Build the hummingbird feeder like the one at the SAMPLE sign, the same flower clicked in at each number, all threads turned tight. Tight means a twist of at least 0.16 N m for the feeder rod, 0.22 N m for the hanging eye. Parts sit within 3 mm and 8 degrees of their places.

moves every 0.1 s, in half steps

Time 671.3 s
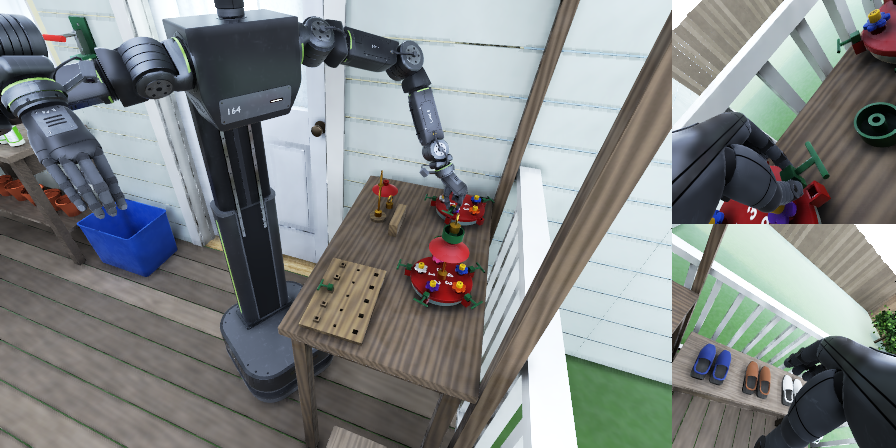C538 R420566353500600500574500432080t513490603i518589604m503590605r489590602l476588586e342555398 L599672489501600495423504564003t512472605i513450605m506463552r491464547l482465543e554569540

L495510504496496498500
L494522508495494497500
L494526508495494497500
L497522505
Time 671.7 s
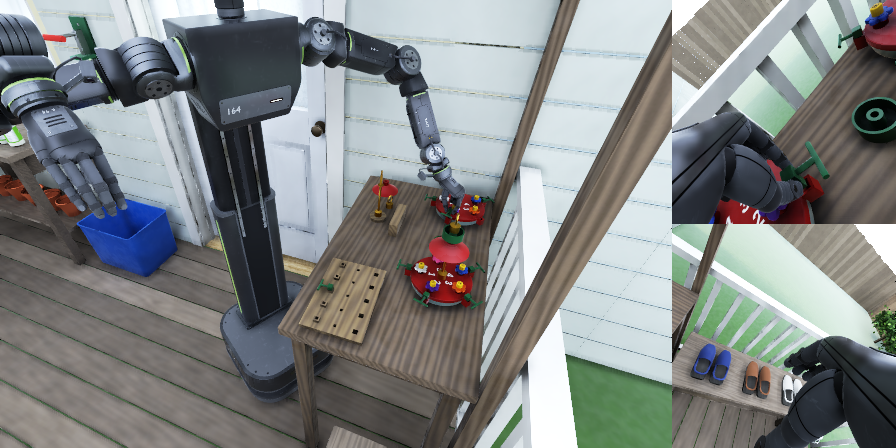C538 R420566353500600500574500432080t513490603i518589604m503590605r489590602l476588586e342555398 L599676490502600493421506561003t512472605i513450605m506463552r491464547l482465543e553572541

L499512502
hold
hold
hold
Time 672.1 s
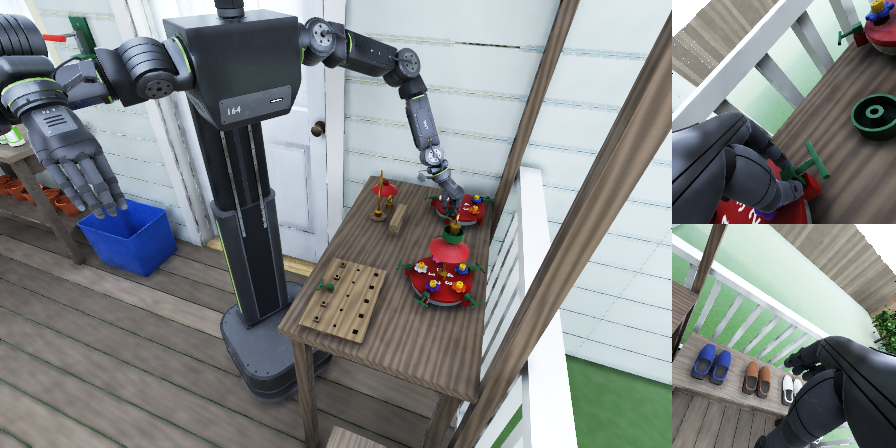C538 R420567353500600500574500432080t513490603i518589604m503590605r489590602l476588586e342555398 L599677490503600493421507561003t512472604i513450605m506463552r491464547l482465543e552574541

L499512502
L499522502
L497520501
hold
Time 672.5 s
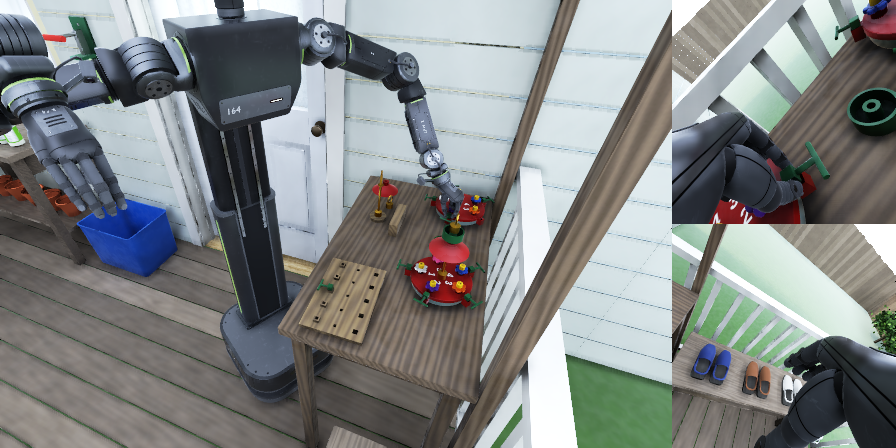C538 R420566353500600500574500432080t513490603i518589604m503590605r489590602l476588586e342555398 L599680490503600493421507561003t512472604i513450605m506463552r491464547l482465543e551577540

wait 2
Lt501493498i501507498
Lt500498499i500502499
L499498502t500501500i500499500
Lt500501500i500499500
